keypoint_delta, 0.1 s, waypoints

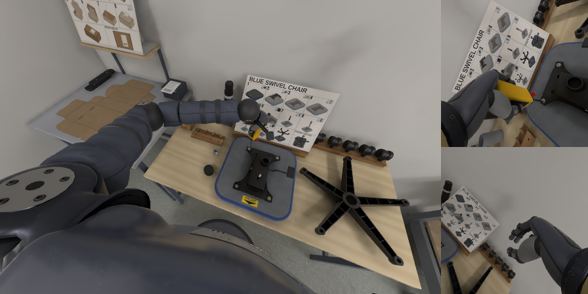R 523 195 222, 1 94 34, 2 -34 94, 17, tips 15 31 124, 23 62 125, 6 63 125, -10 40 66, -21 39 60. L 156 515 429, -12 98 16, -81 0 -59, 35, tips 15 -22 124, 21 -72 125, 5 -72 125, -13 -62 121, -28 -67 109. Base. Head 21 57. Camera 729, 0 84 55, 100 0 0

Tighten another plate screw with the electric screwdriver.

R500501502500501495501499504t500501500i500500500m500500500r500500500l500500500 L500506499510499511484500493t506456481i500529490m501516494r500501500l500500500 B500500500 E499500
